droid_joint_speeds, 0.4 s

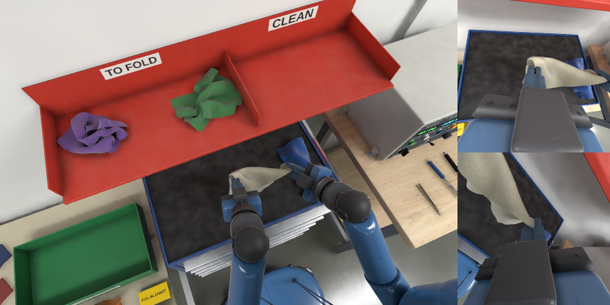R joints -14 -13 143 0 -74 -50, 475 -117 232, 80 20 -56, 57 -52 63, 6. L joints -28 -5 141 -13 -83 11, 480 56 254, 79 -18 -59, -21 -98 1, 2. Torso joints 841. Base. Camera 238 157 991, 42 -14 -90, -37 -93 -2

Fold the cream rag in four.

[-0.01, -0.01, 0.00, -0.01, 0.02, 0.00, 0.95, 0.00, 0.00, 0.00, 0.00, 0.00, 0.00, 0.97, 0.000, 0.000, 0.000, 0.000]
